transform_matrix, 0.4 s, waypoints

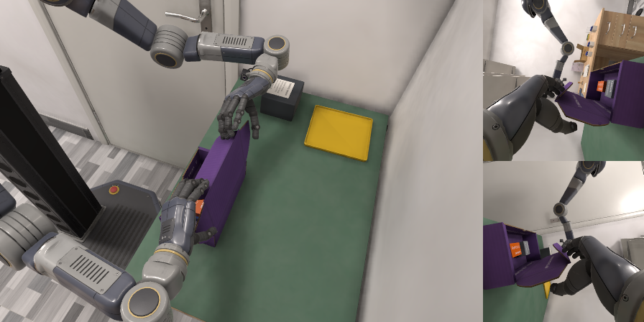R 567 -110 1003, 32 72 -61, -63 65 43, 75, tips 15 2 124, 21 92 125, 4 92 125, -13 92 122, -27 93 108. L 569 112 999, 31 -73 -61, 64 63 -43, 75, tips 15 -2 125, 21 -92 125, 4 -92 125, -13 -92 121, -27 -93 108. Base. Camera 732 -381 1605, -18 56 -81, 94 33 2
right matrix: -0.707 -0.631 0.320 0.567 -0.249 0.646 0.722 -0.110 -0.662 0.431 -0.614 1.003; gripper: 0.075; thumb: 0.015 0.002 0.124; index: 0.021 0.092 0.125; middle: 0.004 0.092 0.125; ring: -0.013 0.092 0.122; little: -0.027 0.093 0.108
left matrix: -0.702 0.640 0.313 0.569 0.253 0.634 -0.731 0.112 -0.666 -0.434 -0.606 0.999; gripper: 0.075; thumb: 0.015 -0.002 0.125; index: 0.021 -0.092 0.125; middle: 0.004 -0.092 0.125; ring: -0.013 -0.092 0.121; little: -0.027 -0.093 0.108
base: 0.000 0.000 0.000

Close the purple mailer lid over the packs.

right matrix: -0.820 -0.411 0.399 0.555 -0.081 0.773 0.629 -0.111 -0.567 0.484 -0.667 0.996; index: 0.021 0.092 0.126; ring: -0.012 0.092 0.122; little: -0.028 0.093 0.108
left matrix: -0.820 0.416 0.393 0.557 0.089 0.771 -0.631 0.113 -0.565 -0.482 -0.669 0.996; gripper: 0.072; index: 0.022 -0.085 0.125; middle: 0.004 -0.091 0.125; ring: -0.012 -0.093 0.121; little: -0.028 -0.094 0.108
